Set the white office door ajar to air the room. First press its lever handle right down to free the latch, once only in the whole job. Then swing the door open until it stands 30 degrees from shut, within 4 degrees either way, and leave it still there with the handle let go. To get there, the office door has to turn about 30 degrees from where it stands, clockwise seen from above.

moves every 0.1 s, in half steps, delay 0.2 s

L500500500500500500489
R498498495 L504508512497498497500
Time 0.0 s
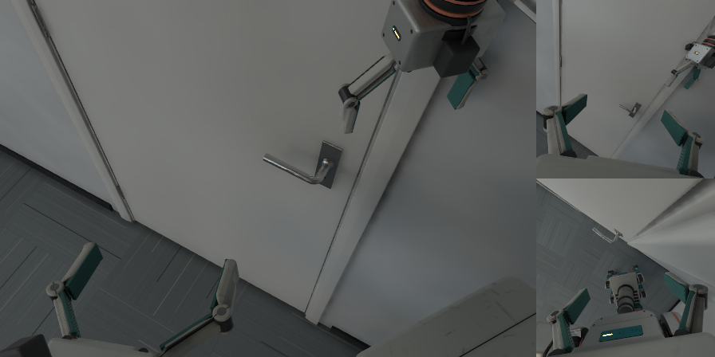C559 R548623350500600500596500528144e608587299 L477621299522529593597483482144e399657254

R496494488499498502500 L511520529491496495478
R491486476499494504500e512498502 L521538556483490488500
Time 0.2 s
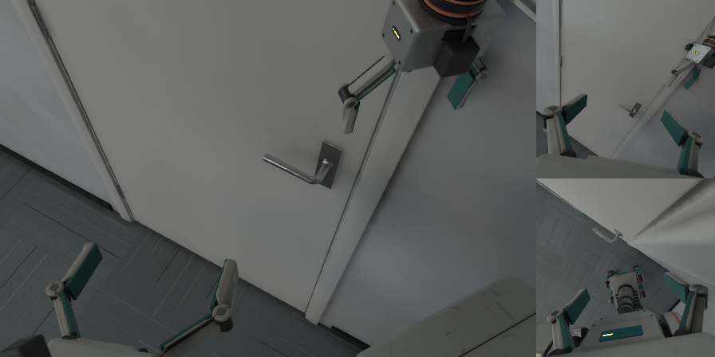C559 R548623350500600500596500528144e608587299 L477621300522529593597482483144e399657254

R486480466498492506500e517500506 L530554580474486483479
R485476457498490506500e518500508 L536568599469484479500
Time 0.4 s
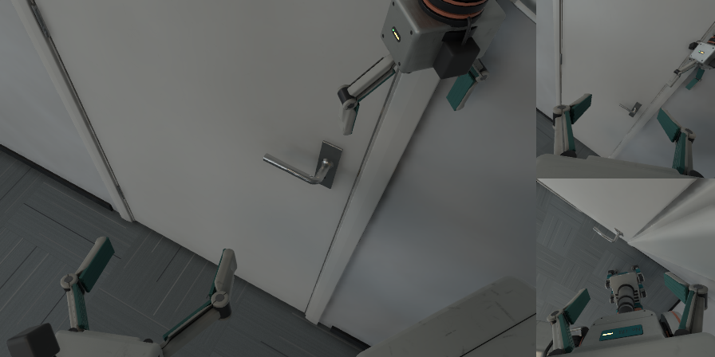C559 R547622349499600500596501529144e608587298 L478624304521532592597479485122e400656257

R484474454498490506500e516500508 L538574606465482478489
R483472452498490506500e516500508 L539578608466482476500
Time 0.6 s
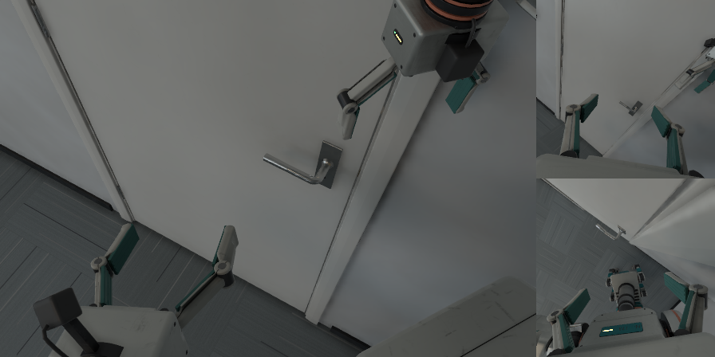C559 R546620345498600499595503532144e610587299 L481629312519539590596472492111e403656262

R483472450496490507500e514500507 L539576608466480476489
R485472451496490507500e514502509 L542578607464480475500
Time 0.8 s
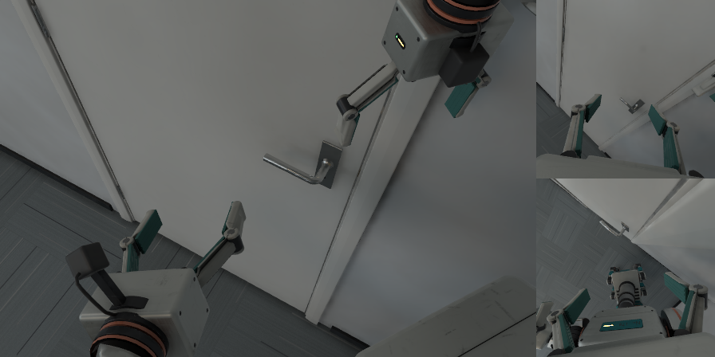C559 R545617341496600499594504534144e611587299 L484636321518547586594465500100e406656269

R487474451496490507500e512502508 L542578607464480475488e543512565
R487474451497488508500e509500503 L541580603464480475500
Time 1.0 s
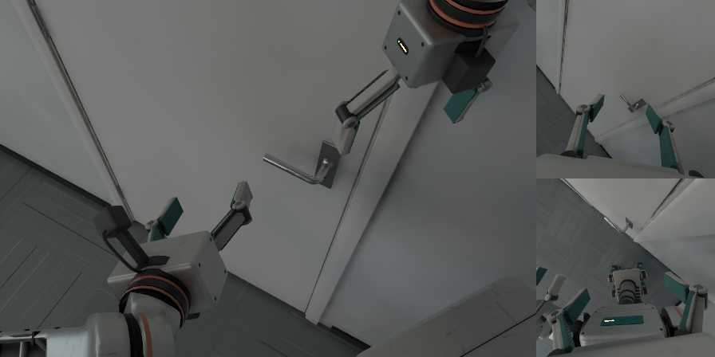C559 R543615337494600498593506537144e612587300 L488642330516555582591459509089e410657275

R487472451497488508500e506498496 L538578600464480475489
R488472449497490508500e504494489 L539576596464480475500e546520556
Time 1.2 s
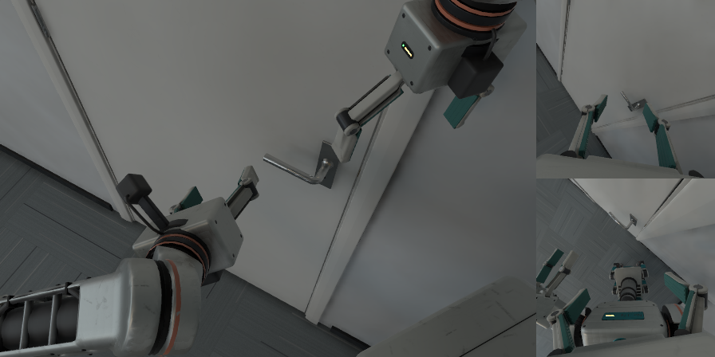C559 R542613333492600497591508540144e613587300 L491649339516562577587454519077e413658281

R490472450496490505500 L539576591464480475489e546518552
R490472448496490505500 L538574587464480475500
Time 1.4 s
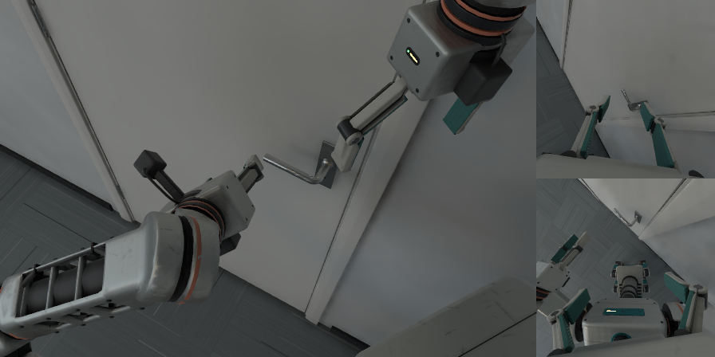C559 R541610329490599496590510543144e614587300 L494655347517569570582451529067e417660286

R492470449497488508500 L536574580464480475500
R492472451497488508500 L535572576465480473500
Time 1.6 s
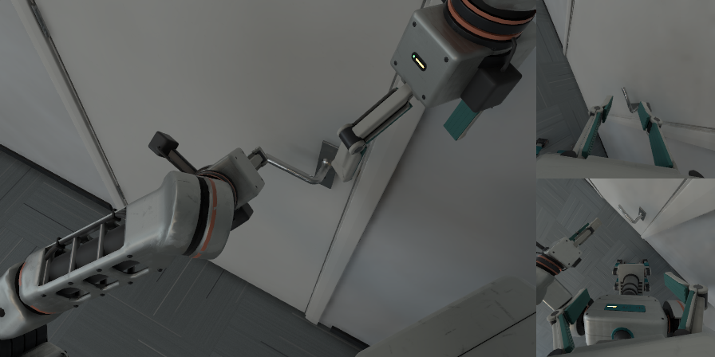C559 R541609326489599495589512545144e614587299 L497660352517574565578449537056e419661288

R493472451497490508500 L535572571465480473500
R494472449496490507500 L533570564464480475500
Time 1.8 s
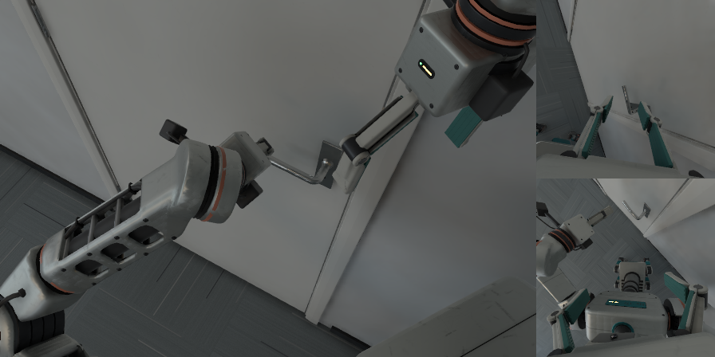C559 R540606320487599494586514549144e614586296 L501667361520580556570448549056e426665295

R494470449496490505500e501498490 L532568555464480475500
R496470450498490506500e502498494 L531566546464480475500
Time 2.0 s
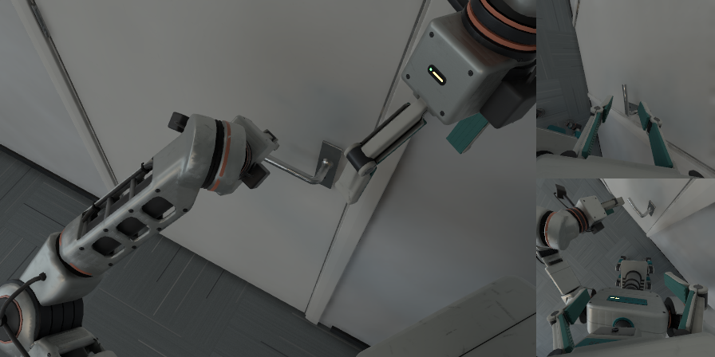C559 R539604317486599493585516550144e614585296 L503672365522583550565449556056e428666297

R496472450498490506500e503500497 L529566539464480475500
R496476456498490506500e503500499 L524554529470482477500
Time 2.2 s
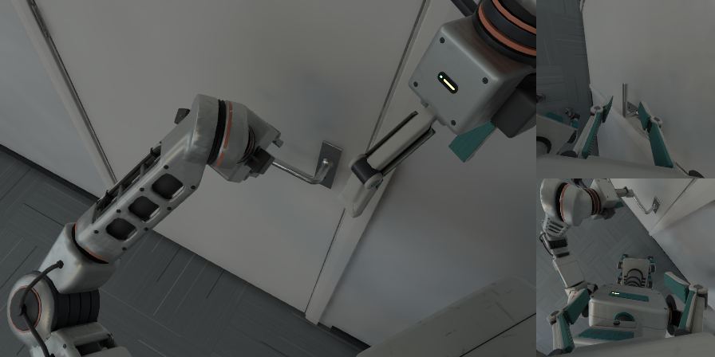C559 R539601312484598492583518553144e614585294 L506679371527587540556452567056e435671301

R498482468496492505500 L517540518478486484500
R500488481 L509522510487492489500
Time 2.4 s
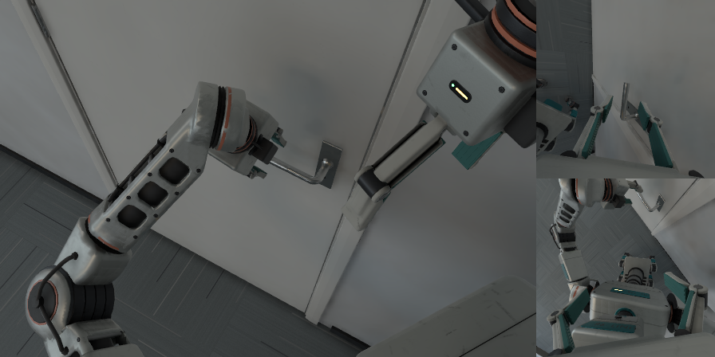C559 R539599308483598491581520555144e615585294 L508684374531589533549455575056e438674304

R499494489 L505512504
hold
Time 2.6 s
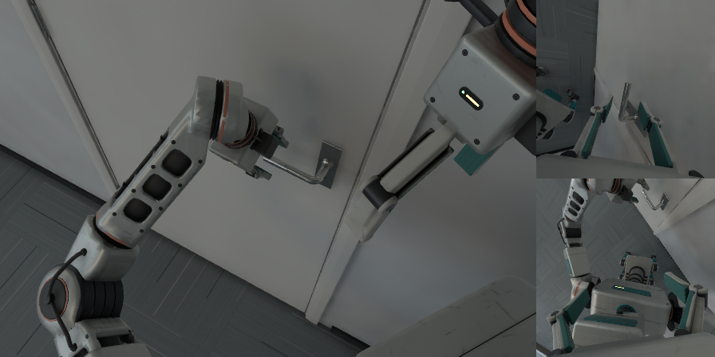C559 R539597306482598490580521557144e615585294 L509687375533590529545458579056e440675304

R499500497500500500500
R500500500
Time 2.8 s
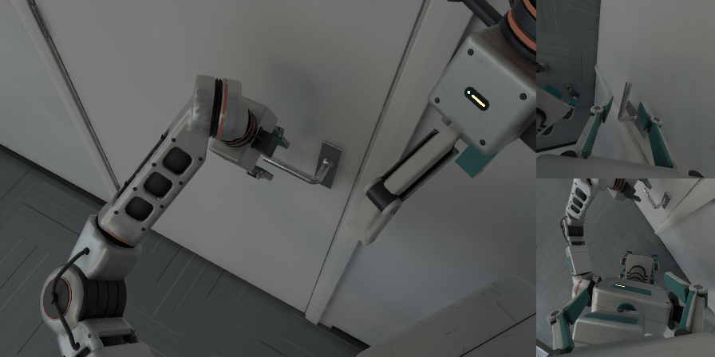C559 R538597305481598489579522557144e615585294 L510687375534589529544458579056e440676305

hold
L503506503
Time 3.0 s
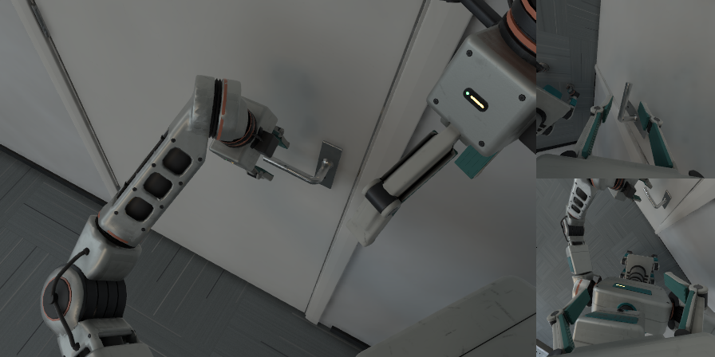C559 R538597305481598489579521557144e615585294 L510687375534589529544458579056e440676305

L511530510
L523556520
L528570524
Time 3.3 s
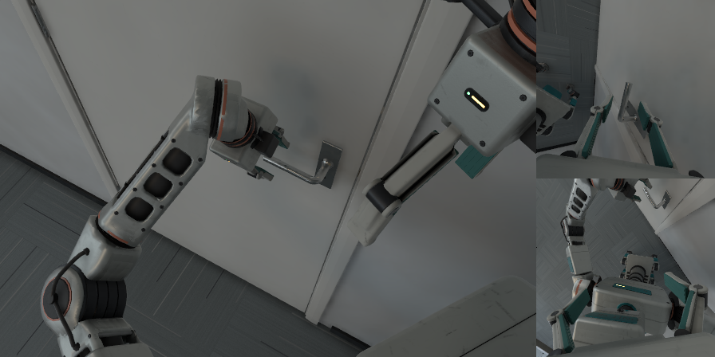C559 R538597305481598489579521557144e615585294 L510688375534589529544458579056e440677305

L526566522500500500492
L518548515
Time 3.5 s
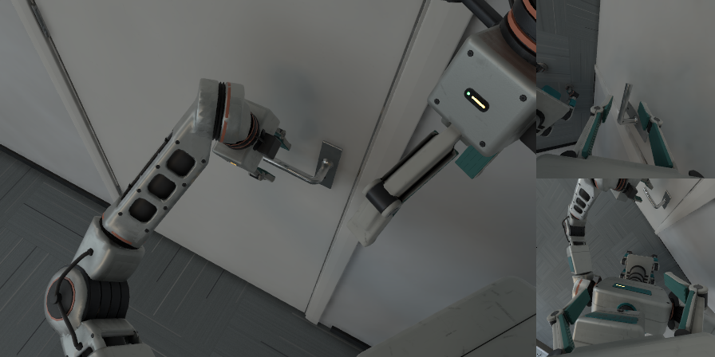C559 R538597305481598489580521557144e615585294 L512693377534590529544458579056e442680305

L512528508
L505514504
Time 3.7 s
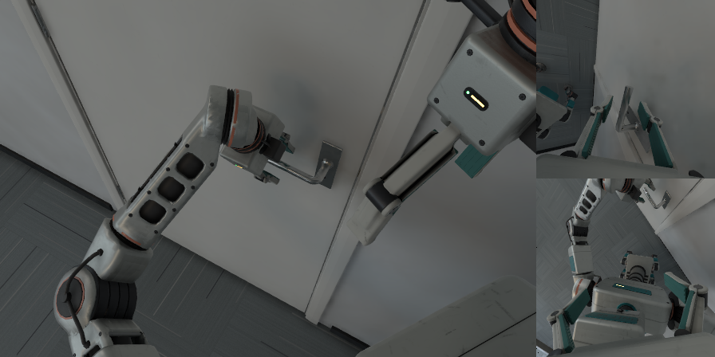C559 R539597305481598489580521557144e615585294 L514698379534590528544458579054e443683306

hold
hold
